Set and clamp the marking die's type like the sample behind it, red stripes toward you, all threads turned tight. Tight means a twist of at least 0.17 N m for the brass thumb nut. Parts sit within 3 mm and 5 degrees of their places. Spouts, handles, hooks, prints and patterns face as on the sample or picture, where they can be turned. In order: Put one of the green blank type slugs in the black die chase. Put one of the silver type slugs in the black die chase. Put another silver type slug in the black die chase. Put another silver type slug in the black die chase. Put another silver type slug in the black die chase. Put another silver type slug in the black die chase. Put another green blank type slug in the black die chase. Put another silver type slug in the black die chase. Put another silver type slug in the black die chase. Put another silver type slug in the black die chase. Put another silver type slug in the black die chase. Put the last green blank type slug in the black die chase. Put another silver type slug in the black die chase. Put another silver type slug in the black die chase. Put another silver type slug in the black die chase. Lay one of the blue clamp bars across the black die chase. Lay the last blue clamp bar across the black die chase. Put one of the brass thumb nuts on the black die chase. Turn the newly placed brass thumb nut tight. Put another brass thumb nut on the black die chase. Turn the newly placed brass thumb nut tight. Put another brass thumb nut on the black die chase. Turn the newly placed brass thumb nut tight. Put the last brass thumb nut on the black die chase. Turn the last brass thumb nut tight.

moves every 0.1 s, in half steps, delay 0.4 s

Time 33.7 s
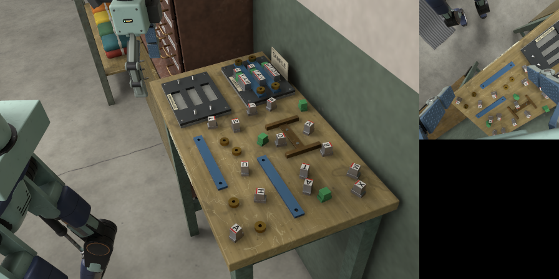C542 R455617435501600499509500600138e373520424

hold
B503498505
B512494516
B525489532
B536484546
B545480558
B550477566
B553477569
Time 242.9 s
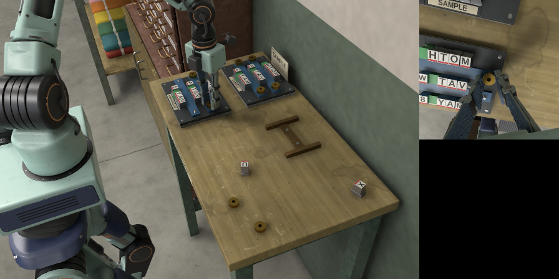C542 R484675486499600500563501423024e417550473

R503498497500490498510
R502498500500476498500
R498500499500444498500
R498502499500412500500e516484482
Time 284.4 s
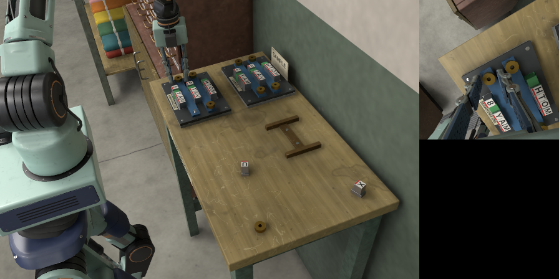C542 R458675523500600500595500530034e406552476

R500500500500398502500
R498500500500398502500
R500500500502396501500
R500500500502396500500
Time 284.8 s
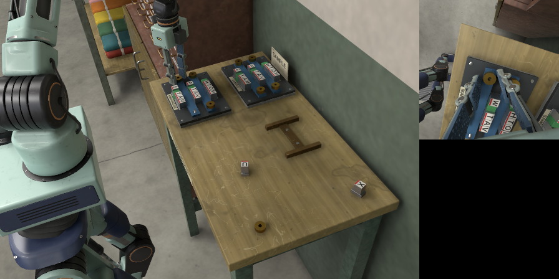C542 R458675523500600500554500584034e411550474

R500500498500396500500
R498500500500398500500
R500500502500396502500e528498487
R500500500500398502500
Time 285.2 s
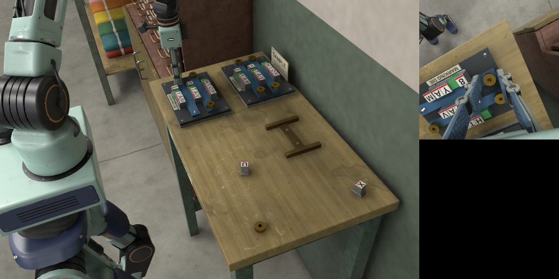C542 R458675523500600500469500595034e421547469

R498500500500398500500
R500498500500396500500
R500500498500396502500
R500500500500396502500
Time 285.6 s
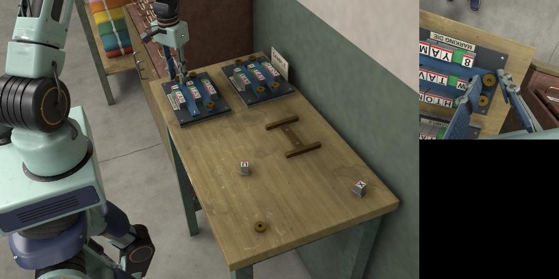C542 R458676523500600500416500554034e425546467

R500500500502398500500
R500500500502396500500
R500500498500398502500
R500500500500396502500
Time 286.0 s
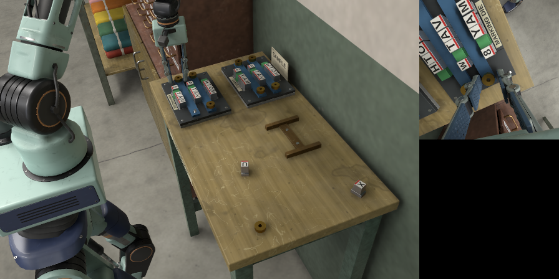C542 R458675523500600500402500478034e432546464

R500500502502398500500
R498500500502396500500e526506489
R498500499500398500500
R500500500500398500500
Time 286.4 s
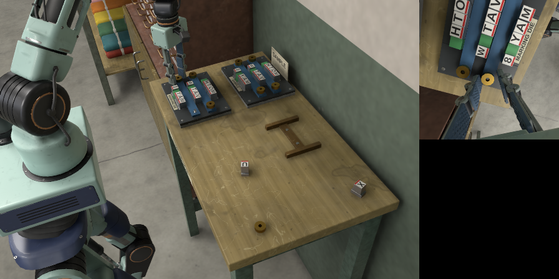C542 R458675523500600500455500411034e442547459

R500500500500396502500
R500500500500396502500
R500500500502398501500
R500500500502408500500
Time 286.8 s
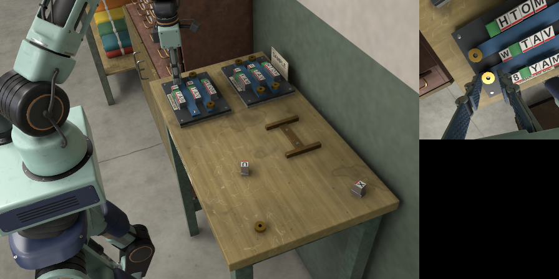C542 R458675523500600500523500403034e446548458

R500500500502420500500
R498500500500438502500
R500502500500458502500
R500500500500478500500
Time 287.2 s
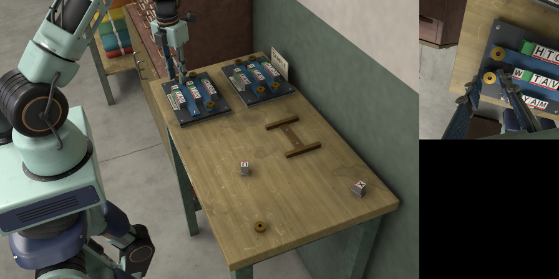C542 R458675523500600500584500446034e454551454

hold
hold
hold
R500502500500510500480
